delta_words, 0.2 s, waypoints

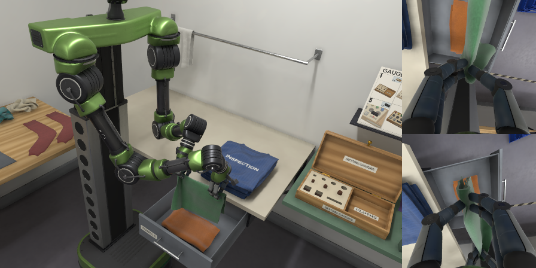R 142 873 930, 1 100 0, -66 1 -75, 3, tips 0 -13 144, 12 7 146, -12 7 146. L -5 873 1033, -1 100 0, -49 0 -87, 0, tips 0 6 143, 12 -11 146, -12 -10 146. Base. Camera 1854, 4 53 84, 100 -8 0

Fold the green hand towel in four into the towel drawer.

R left 2 down 12 away 17 tipaway 3 tipright 2 close 3t500515494i500486493m500487494 L left 3 down 12 away 17 tipaway 3 tipright 2 open 1t500487494i500514494m500514494
